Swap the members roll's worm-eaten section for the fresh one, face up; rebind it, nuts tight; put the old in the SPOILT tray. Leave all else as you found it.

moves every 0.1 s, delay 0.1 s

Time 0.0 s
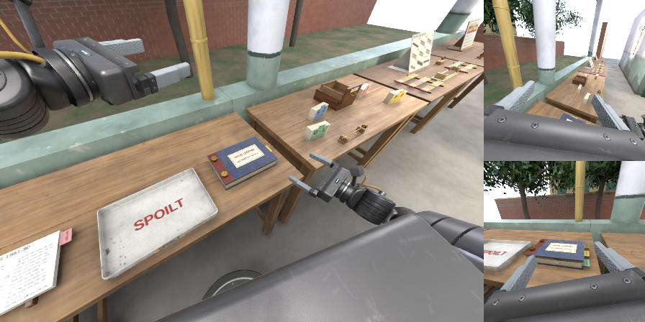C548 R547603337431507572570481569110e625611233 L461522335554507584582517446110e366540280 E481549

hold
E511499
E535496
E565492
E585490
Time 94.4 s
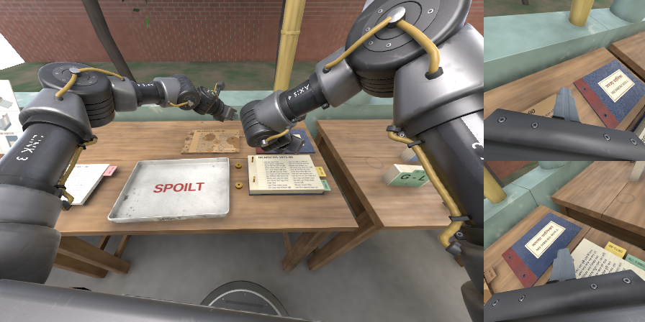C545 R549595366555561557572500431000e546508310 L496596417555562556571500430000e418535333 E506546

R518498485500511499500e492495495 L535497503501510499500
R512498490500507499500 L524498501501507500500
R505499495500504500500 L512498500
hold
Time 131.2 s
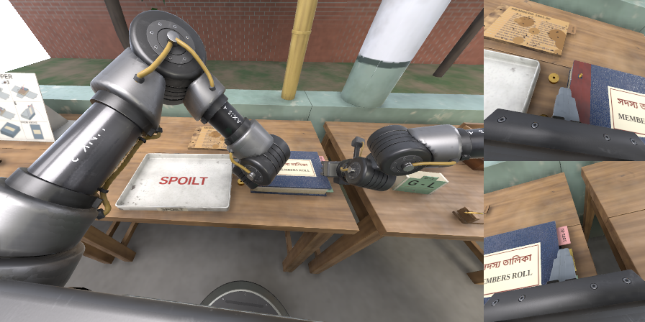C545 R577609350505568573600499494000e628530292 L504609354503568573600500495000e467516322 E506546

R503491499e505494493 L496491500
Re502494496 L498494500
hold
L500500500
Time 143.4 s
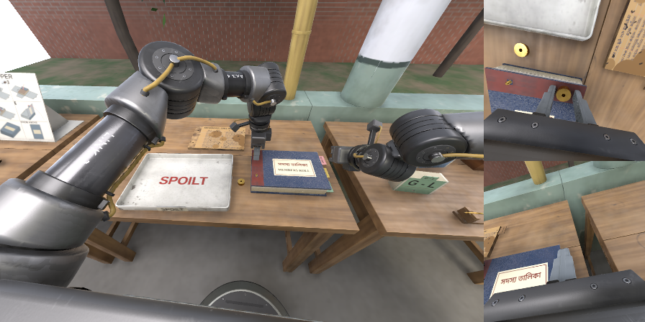C545 R579594355505558582600500494000e631524286 L512609365500600500488500599034e465526326 E506546

L500500500500436500500e499500500
L500500500500437500500e500501500
L500500500500438500500e500501500
L500500500500442500466
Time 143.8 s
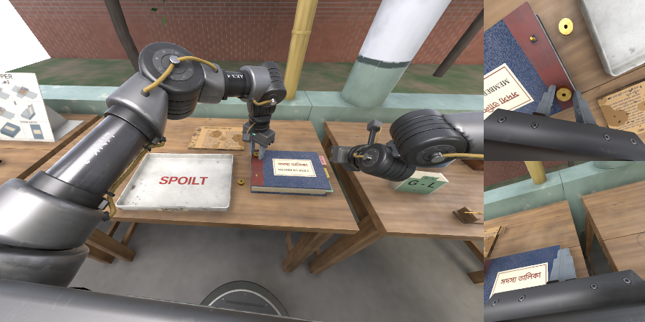C545 R579594355505558582600500494000e631524286 L512609365500600500415500552034e465527326 E506546

L500500500500462500500
L500500500500484500500
hold
L500500499500504500500
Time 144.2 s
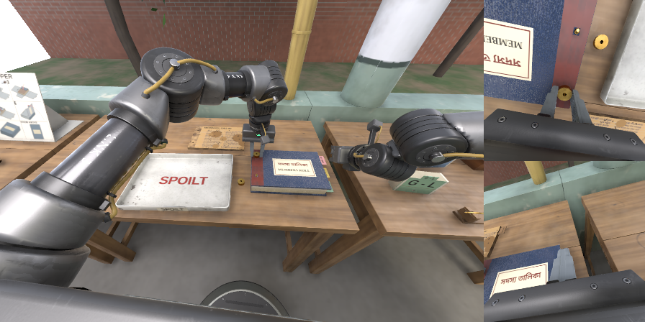C545 R579593355505558582600500494000e631524286 L512609365500600500400500510025e465528326 E506546

L500500499500525500500
L500500499500548500500
L500500500500561500500e501485495
L500500500500563500500
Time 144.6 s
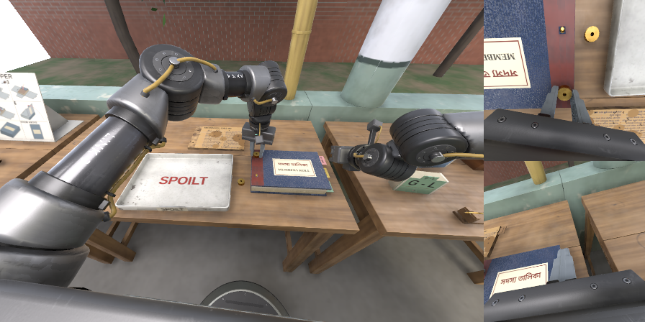C545 R579593355505558582600500494000e631524286 L512609365500600500414500551025e465525326 E506546

L499500500500563500500
L499500500500562500500e501491497
L499500500500562500500e500496499
L499500500500563500500e500499500
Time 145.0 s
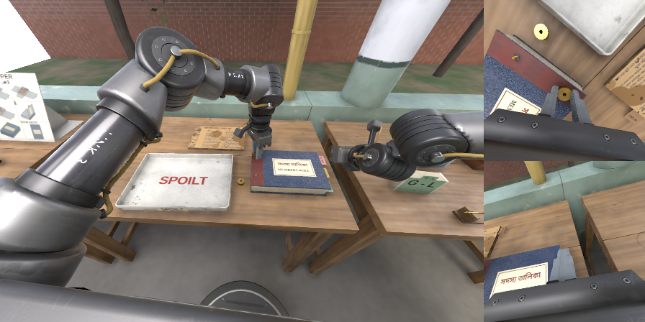C545 R579594355505558582600500494000e631524286 L512609365500600500485500599025e466521324 E506546

L499500501500564500500e500501500
L499500501500563500500e500501500
L499500501501563500500e500500500
L499500501501563500500e500501501
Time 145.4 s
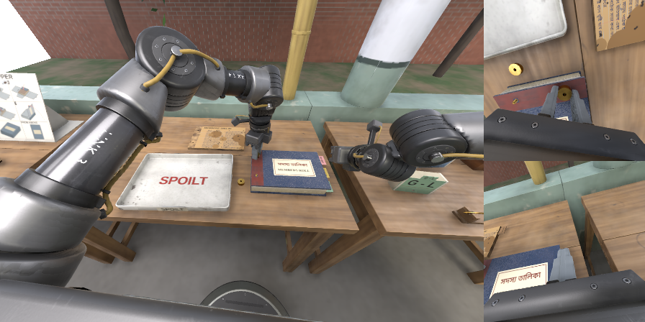C545 R579594355505558582600500494000e631524286 L512609365500600500567500574025e466521324 E506546

L499500502500563500500
L499500502500563500500e500498499
L500500502501563500500e499500500
L500500502501563500500e498502501
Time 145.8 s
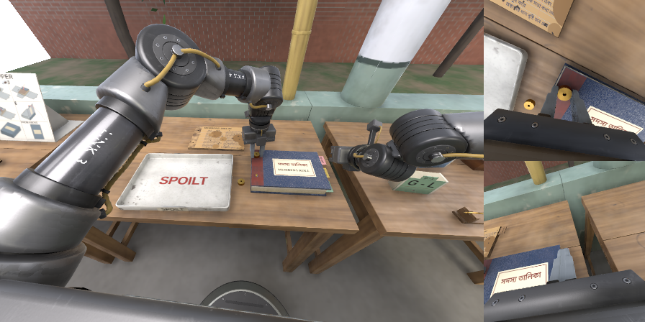C545 R579594355505558582600500494000e631524286 L512610365500600499600500494025e466521324 E506546

L500500502501562499500e499501501
L500500502501563499500e499500501
L501500502501564500500e499500500
L501500501500564500500e500500500
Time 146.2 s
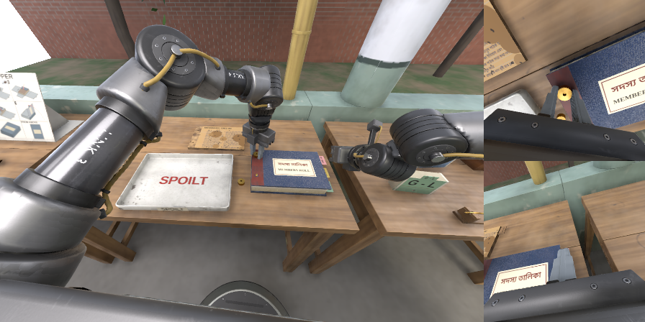C545 R579593355505558582600500494000e631524286 L512609365500600500559500419025e466521324 E506546

L501500501500563499500e500499500
L501500501500563499500e499499500
L501500500500563500500e500500500
L501500500500559500510e500500500
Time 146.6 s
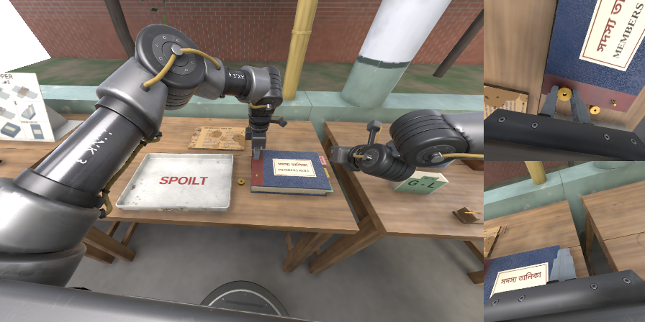C545 R579594355505558582600500494000e631524286 L512610365500600500474500403025e466520324 E506546

L501500500500538500500
L501500500500516499500
hold
L500500500500500500500
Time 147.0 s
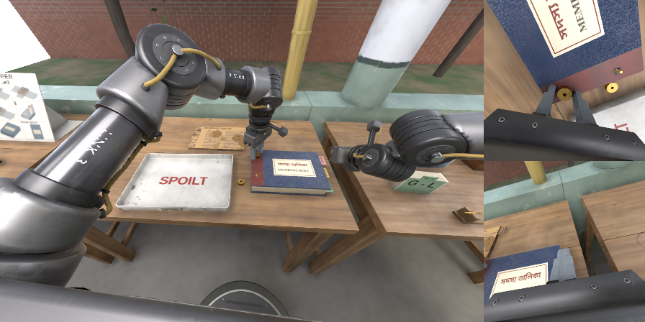C545 R579594355505558582600500494000e631524286 L512610365500600500435500424035e465520324 E506546

hold
hold
hold
L500500500500475500500
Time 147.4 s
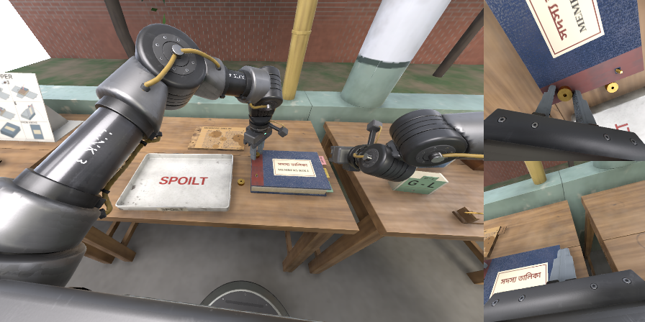C545 R579594355505558582600500494000e631524286 L512610365500600500435500424035e466520324 E506546

L499500500500451500500
L499500500500437500500
L500500500500437500500
L500500499500437500500e498509503
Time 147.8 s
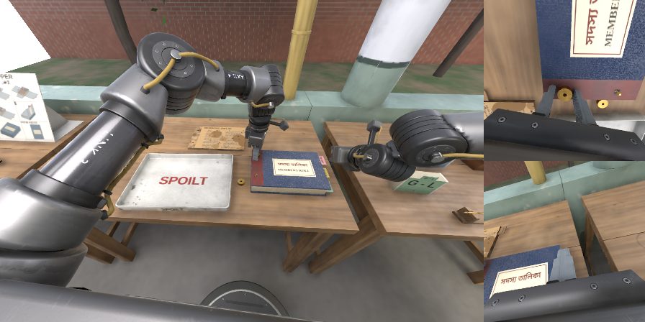C545 R579594355505558582600500494000e631524286 L512610365500600500495500400035e465525326 E506546

L500500499500437500500e499503501
L500499500500437500500e499500500
L500499500500437500500e500501500
L500500500500437500500e500501500
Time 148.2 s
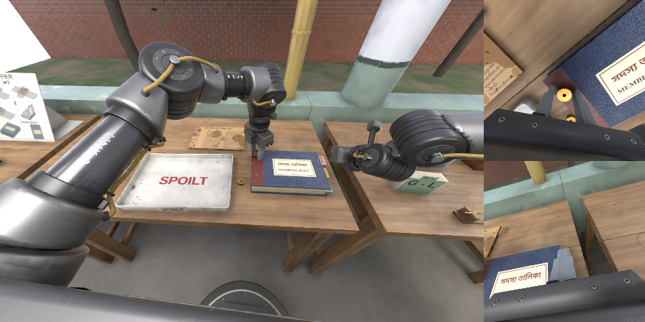C545 R579594355505558582600500494000e631524286 L512610365500600500574500433035e465526326 E506546

L500500500500437500500e500498499
L500500500500438500500e499500500
L500500500500437500500e500500500
L499500500500436500500e500500500
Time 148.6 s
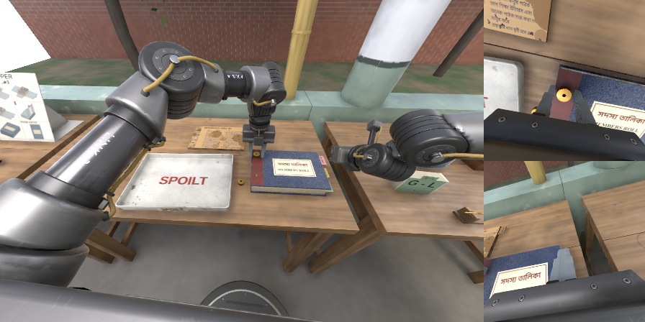C545 R579594355505558582600500494000e631524286 L512610365500600500599500514035e465526326 E506546

L500500500500436500500e499501500
L500500500500438500500e500501500
L500500500500438500500e500498499
L500500499500436500500e500498499
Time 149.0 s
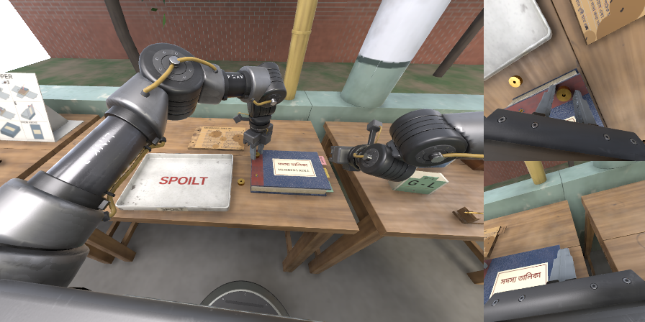C545 R579594355505558582600500494000e631524286 L512610365500600500552500586035e465526326 E506546

L500499499500436500500e498500500
L499499500500437500500e499502501
L499500500499437499500e501501501
L500500500499437499500e500502501
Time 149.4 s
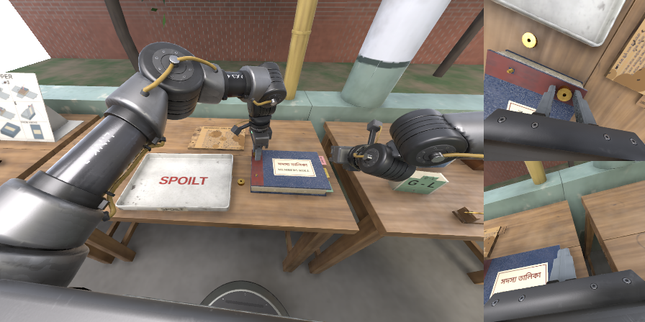C545 R579594355505558582600500494000e631524286 L512610365500600500466500594035e465527326 E506546

L500500500500437500500e500500500
L500500500500437500500
L500500499500442500465e501504501
L499500500500462500500
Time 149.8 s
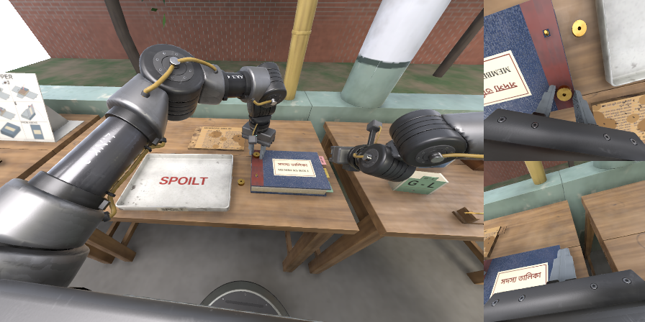C545 R579594355505558582600500494000e631524286 L512610365500600500406500533035e465528327 E506546

L499500500500484500500
L500500500
L500500500500504500500
L500500500500525500500
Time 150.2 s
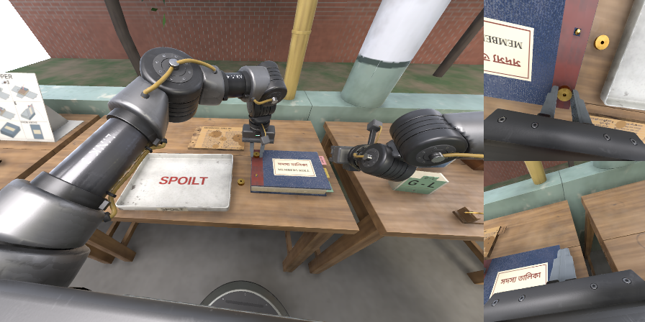C545 R579594355505558582600500494000e631524286 L512610365500600500400500510025e465528327 E506546

L500500500500548500500
L500500500500561500500
L500500500500562500500e502483494
L500500500500563500500
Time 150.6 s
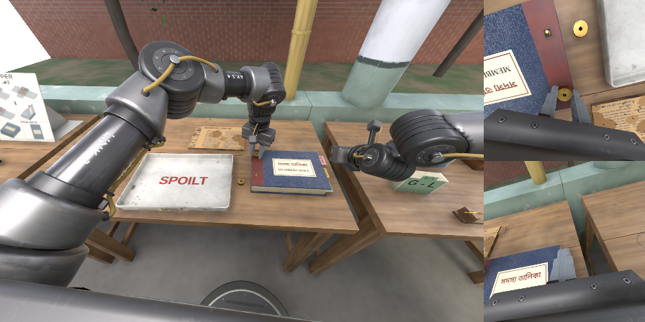C545 R579594355505558582600500494000e631524286 L512610365500600500427500568025e465523325 E506546

L500500500500564500500e501491496
L499500500500563500500e500498499
L499500500500563500500e499500500
L499500500501563500500e501498500
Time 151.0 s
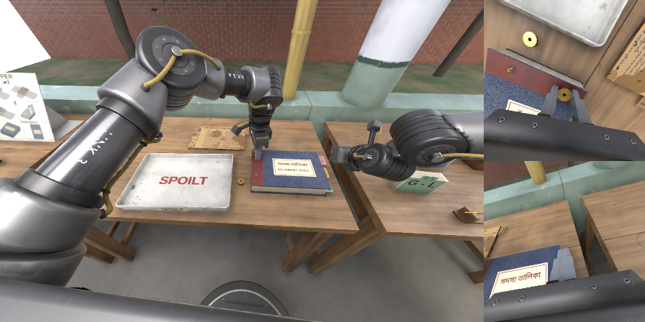C545 R579593355505558582600500494000e631524286 L512610365500600500507500600025e466521324 E506546

L499500500501563500500e499500501
L500500501500563500500e499501500
L500500501500563500500e500501500
L500500501500564500500e499499499
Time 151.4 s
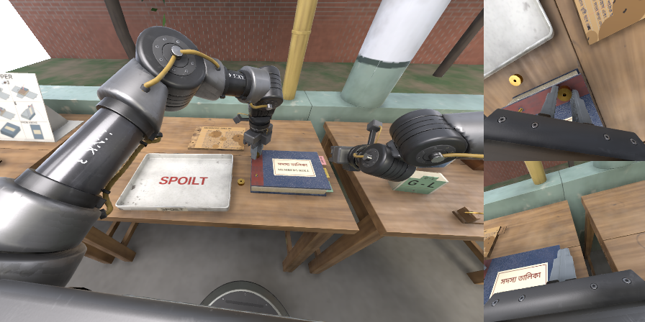C545 R579594355505558582600500494000e631524286 L512610365500600500582500558025e466521324 E506546

L500500501501563500500e499499500
L500500501500562500500e498501500
L500500501500563499500e499501501
L500500501500563499500e499499500
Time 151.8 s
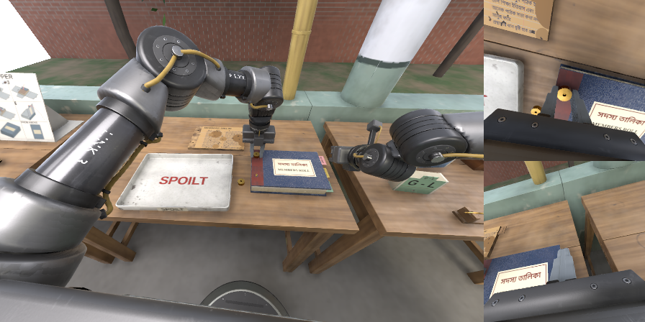C545 R579593355505558582600500494000e631524286 L512610365500600500596500473025e466521324 E506546

L500500501500563499500e499498500
L500500501500563499500e498500501
L500500501500563499500e498501501
L501500501500563499500e499500500
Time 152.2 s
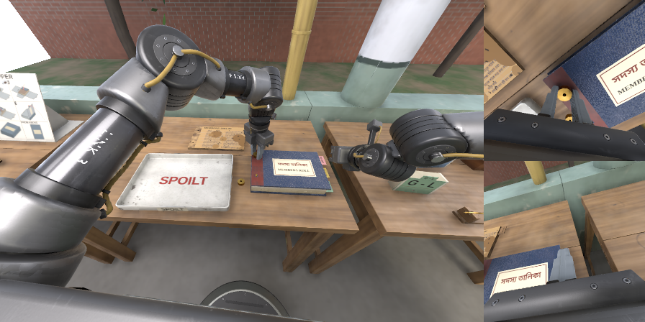C545 R579594355505558582600500494000e631524286 L512610365500600500540500408025e466521324 E506546

L501500500500563499500e500499500
L501500500500563500500e499500500
L501500500500560500510e499500500
L500500500500540500500
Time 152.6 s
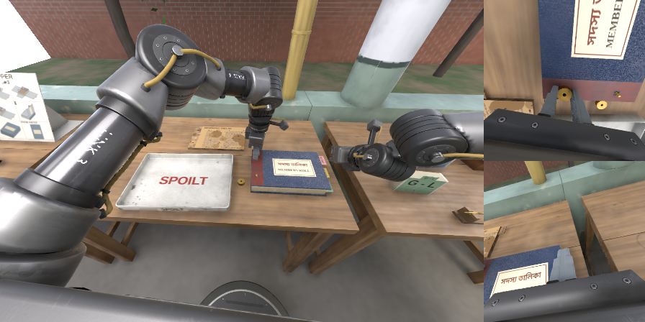C545 R579594355505558582600500494000e631524286 L512610365500600500455500411025e466521324 E506546

hold
hold
L500500500500496499500
L500500500500475499500
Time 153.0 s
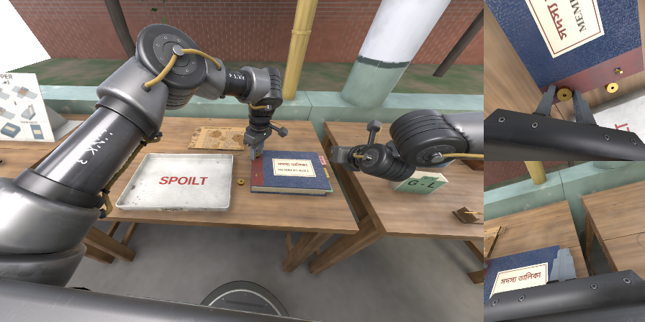C545 R579594355505558582600500494000e631524286 L512610365500600500435500424035e466520324 E506546

L500500500500452500500
L500500500500439500500
L500500500500438500500
L500500500500437500500e499510503
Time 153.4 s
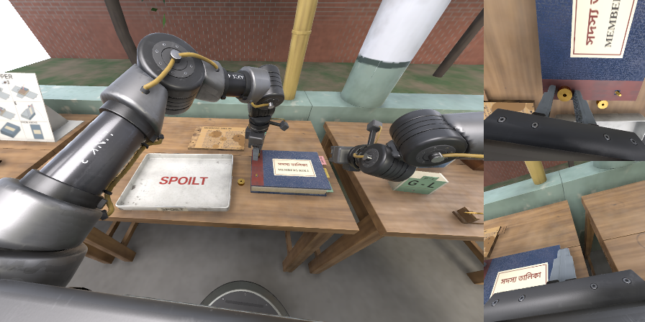C545 R579594355505558582600500494000e631524286 L512610365500600500495500400035e465525326 E506546

L499500500499437500500e501505501
L500499500500436500500e500501500
L500499499500437500500e501499500
L500500499500437500500e500499500
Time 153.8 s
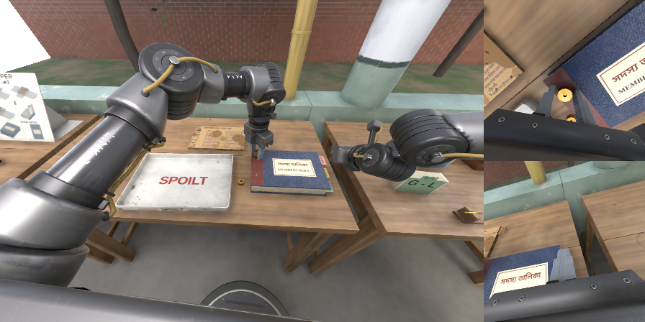C545 R579594355505558582600500494000e631524286 L512610365500600500574500433035e465526326 E506546

L500500500500438500500e501498499
L500500500500437500500e501498499
L500499500500437500500e500500500
L500500500500436500500e500501500
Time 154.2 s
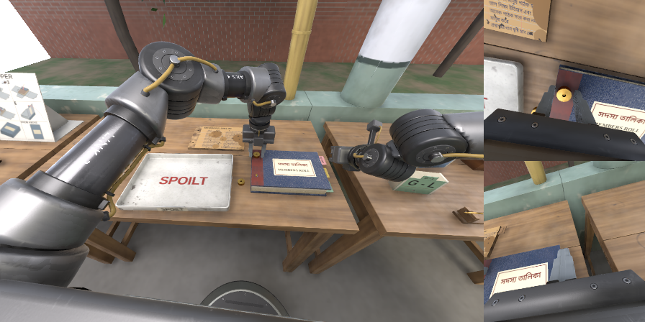C545 R579594355505558582600500494000e631524286 L512610365500600500599500515035e465526326 E506546

L499500500500437500500e499503501
L500500500500437500500e500501500
L500499500500437500500e500500500
L500500500499437500500e500499499
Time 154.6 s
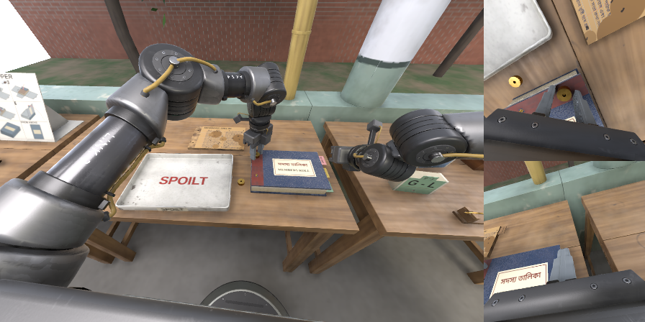C545 R579594355505558582600500494000e631524286 L512610365500600500551500586035e465527326 E506546

L500500499499437500500e500499499
L500500500500437500500e499501500
L500500500500437500500e499500500
L500500500500437500500e499500500
